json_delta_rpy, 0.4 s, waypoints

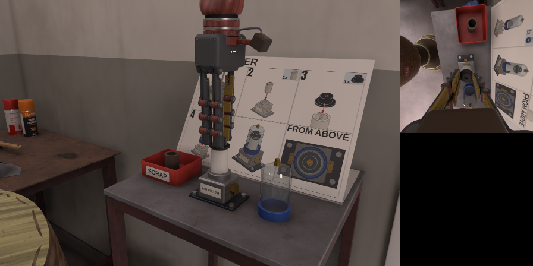R 505 121 136, 0 0 -100, 96 29 0, 33. Camera 154 -320 305, 54 79 -29, 82 -57 0

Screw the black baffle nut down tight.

{"arm": {"position": {"x": 0.5, "y": 0.4, "z": 0.2}, "rotation": {"roll": 0.3, "pitch": -0.1, "yaw": 52.3}}}
